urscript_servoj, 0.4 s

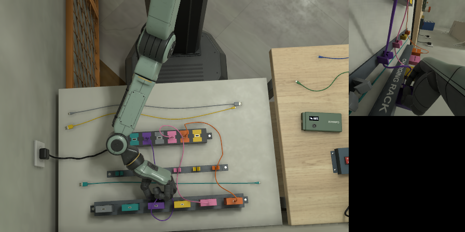R joints 27 20 54 75 -64 -166, 711 -98 912, 87 1 -49, 3 100 8, 0, tips 22 45 129, 25 68 131, 8 52 89, -13 48 79. Torso joints 816. Base. Camera 686 -52 2269, -20 1 -98, 5 100 0
servoj([0.4756, 0.3462, 0.9485, 1.3057, -1.1193, -2.8926])
rq_move(255)
set_thumb([0.022, 0.045, 0.129])
set_index([0.025, 0.068, 0.131])
set_middle([0.008, 0.052, 0.089])
set_ring([-0.013, 0.048, 0.079])
set_torso([0.816])
set_base([0.000, 0.000, 0.0000])

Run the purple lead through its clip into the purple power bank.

servoj([0.4773, 0.3428, 0.9506, 1.3056, -1.1207, -2.8940])
set_thumb([0.023, 0.045, 0.128])
set_index([0.025, 0.068, 0.130])
set_ring([-0.014, 0.048, 0.080])
set_base([0.000, 0.000, 0.0001])
